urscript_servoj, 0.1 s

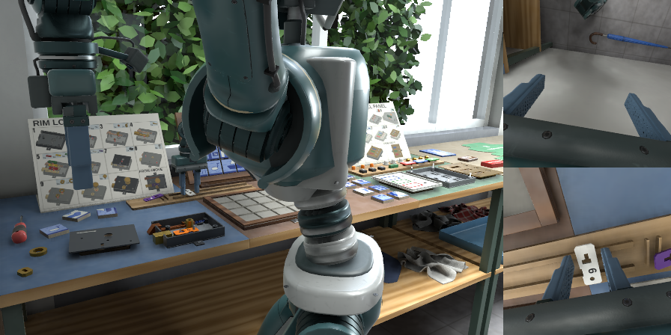R joints 69 72 -89 79 -93 70 -128, 439 -500 29, 0 0 -100, 70 71 0, 38. L joints 18 128 4 137 133 -79 78, 252 299 319, -1 -1 -100, -64 76 0, 110. Torso joints 406. Base. Camera -84 737 452, 24 -94 -25, -97 -25 2
servoj([1.2051, 1.2564, -1.5556, 1.3844, -1.6249, 1.2234, -2.2255]) # right
rq_move(166) # right
servoj([0.3092, 2.2372, 0.0688, 2.3911, 2.3210, -1.3844, 1.3600]) # left
rq_move(0) # left
set_torso([0.406])
set_base([0.000, 0.000, 0.0000])

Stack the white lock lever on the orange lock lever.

rq_move(254) # right
